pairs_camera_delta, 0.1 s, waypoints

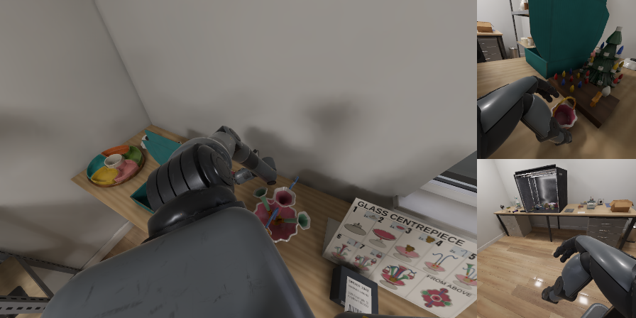R 211 506 222, 59 72 36, -45 67 -59, 68, tips 16 4 123, 27 89 125, 6 89 125, -13 40 66. L -27 93 933, -44 13 89, 76 -48 44, 74, tips 17 -1 124, 28 -91 125, 6 -92 125, -13 -40 67. Base. Head 65 48. Camera 798, 0 -67 -74

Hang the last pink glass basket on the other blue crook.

R: position x=+0 y=+0 z=-1 rotation rx=-0.2 ry=-0.4 rz=+0.8 grip=+1 thumb thumb_x=+0 thumb_y=-1 thumb_z=+0 index index_x=+0 index_y=+0 index_z=+0 middle middle_x=+0 middle_y=+0 middle_z=+0 ring ring_x=+0 ring_y=+0 ring_z=-1 | L: position x=-11 y=+3 z=+21 rotation rx=+0.1 ry=+0.2 rz=+0.0 grip=-1 thumb thumb_x=+0 thumb_y=-1 thumb_z=+0 index index_x=+0 index_y=-1 index_z=+1 middle middle_x=+0 middle_y=+0 middle_z=+0 ring ring_x=+0 ring_y=+0 ring_z=+0 | base forward=+0 left=+0 turn_left=+0.0 | head pan=-1.0 tilt=+0.0
